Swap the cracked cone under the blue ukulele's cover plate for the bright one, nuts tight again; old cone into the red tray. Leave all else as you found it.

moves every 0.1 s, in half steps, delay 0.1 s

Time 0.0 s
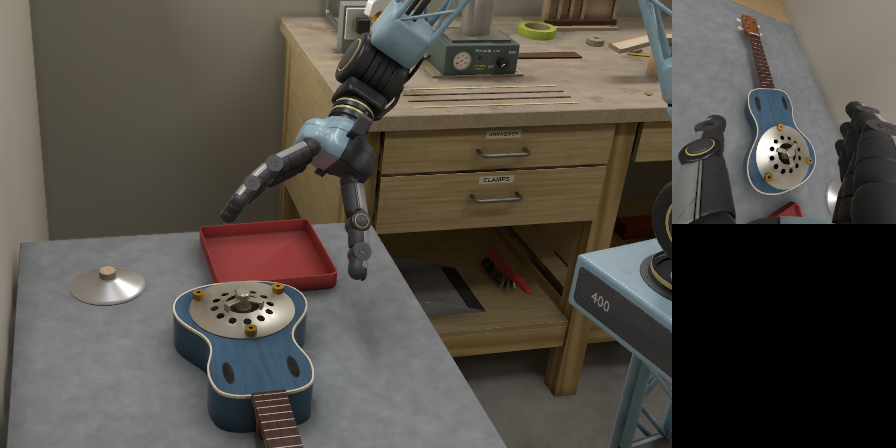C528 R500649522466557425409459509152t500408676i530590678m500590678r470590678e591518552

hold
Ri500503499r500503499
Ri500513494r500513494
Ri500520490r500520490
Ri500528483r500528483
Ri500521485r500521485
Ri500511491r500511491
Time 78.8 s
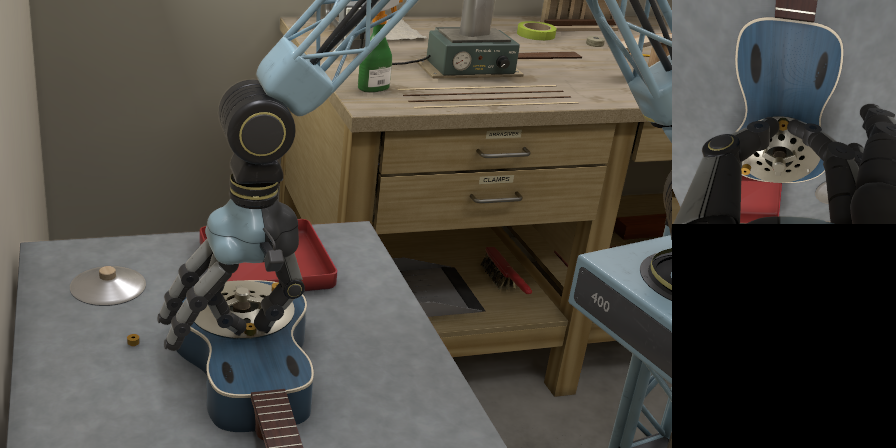C528 R485676511500600500407500463010t500481676i530604671m500515677r470604672e566526529

R500502500500402500500
R500502500500402500500e494512547
R500502500500402500500
R500502500501404502500
R500502500501404502500
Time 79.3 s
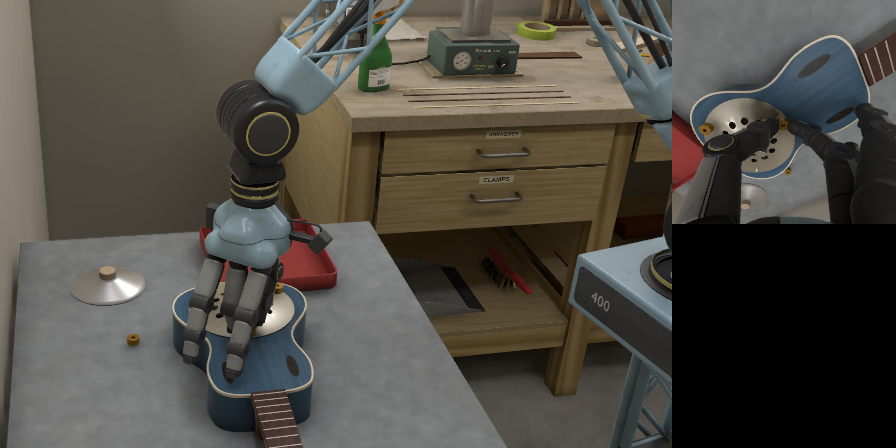C528 R485676511500600500469500405010t500482676i530601674m500515678r470600673e565528540

R500502500500402500500
R501502502500402500500e493522553
R501502502500402500500
R501502502501404502500
R500502500501404502500
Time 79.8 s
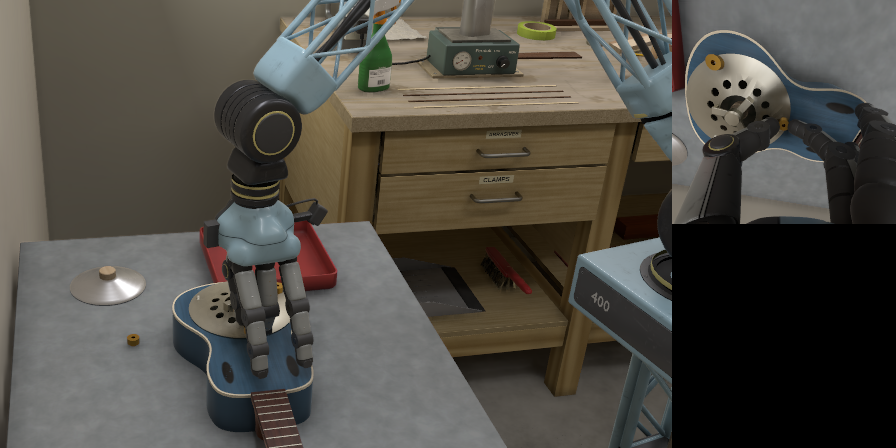C528 R485676511500600500552500415010t500482676i530600674m500515678r470600673e564533552

R500502500500404500500
R500502500500414500500
R500502500500430500500e495526543
R500502500500458500500
hold
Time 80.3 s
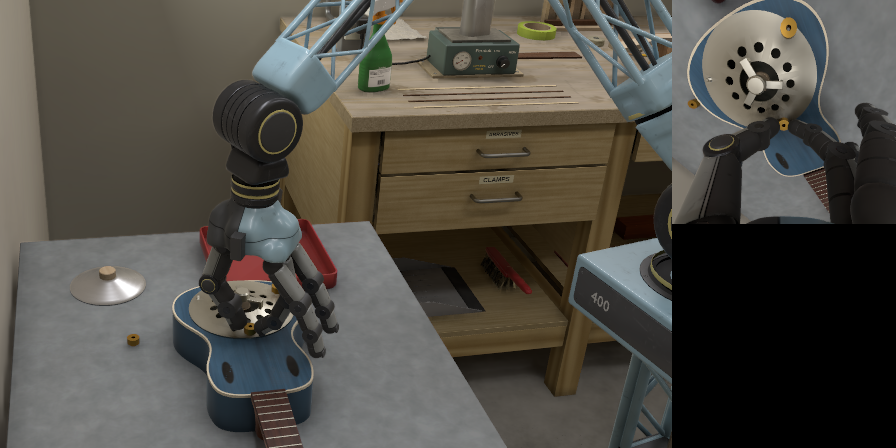C528 R485676511500600500597500477010t500482676i530600674m500515678r470600673e563539563

hold
hold
R501500502t500503499m500495499
Rt500501500m500498500
R500500500t500499500m500501500
R500500500500504500500
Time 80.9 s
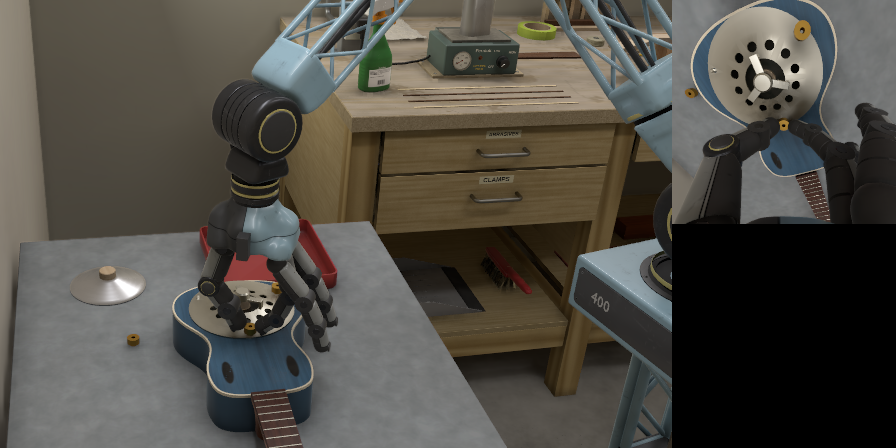C528 R485676511500600500599500484010t500482676i530600674m500516678r470600673e563540565

R500500500500524500500t500499500
R500500500500548500500t500499500m500501500
R500498500500574500500t500496500m500503500
R499496498500590500500t500496500m500504500
R499496498500598500500
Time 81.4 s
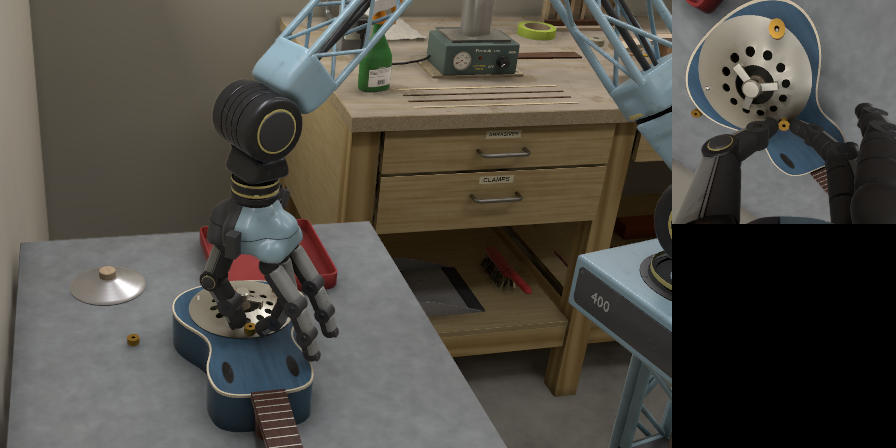C528 R485676511500600500589500454015t500480676i530600674m500518678r470600673e564537560

R499498498500600500500i500508495m500501500r500508496
R500500500499600498500i500516490r500516491e505480455
R500500500499598498500i500516489r500518488
R499500502499598498500i500515489r500514490
R500500500500598500500i500510492r500510492
